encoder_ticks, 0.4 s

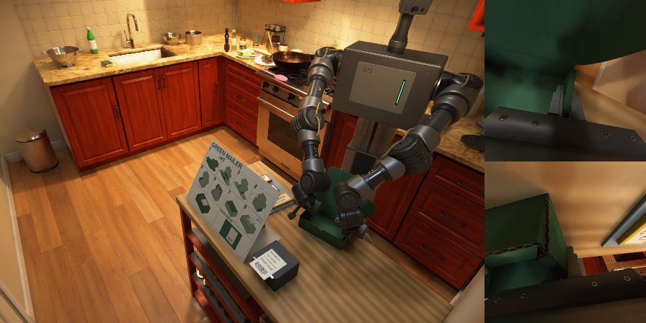R joints 72 -11 -130 38 -73 44 143, 442 -66 25, -55 2 -83, -5 -100 0, 10. L joints 74 -6 -133 44 -70 43 139, 452 114 25, -54 3 -84, 5 100 0, 9. Torso joints 862. Base. Camera 1359 216 924, -66 -47 -58, -59 81 3
2864,1922,569,2477,1216,2547,3673,10,2892,1977,534,2552,1246,2532,3627,9,862,0,0,2048

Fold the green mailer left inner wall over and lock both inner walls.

2848,1888,480,2419,1234,2653,3655,8,2898,1973,525,2553,1230,2561,3613,8,860,0,0,2048
